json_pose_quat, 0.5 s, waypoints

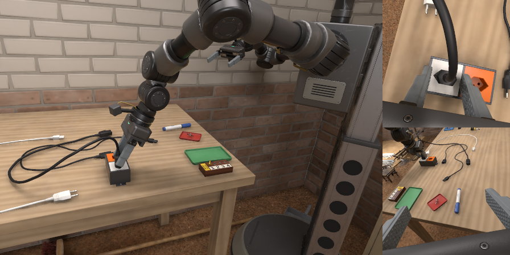R 487 -26 281, 28 87 -40, 95 -31 0, 110. L 529 610 70, 31 36 -88, 76 -65 0, 42. Camera 65 1138 464, 39 -84 -38, -89 -45 8
{"right": {"position": [0.487, -0.026, 0.281], "rotation": [0.321, -0.677, -0.493, -0.442], "gripper": 0.110}, "left": {"position": [0.529, 0.610, 0.070], "rotation": [0.101, -0.881, -0.406, -0.220], "gripper": 0.042}}

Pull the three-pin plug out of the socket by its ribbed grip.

{"right": {"position": [0.488, -0.026, 0.281]}, "left": {"position": [0.529, 0.610, 0.073], "rotation": [0.102, -0.881, -0.406, -0.220], "gripper": 0.000}}
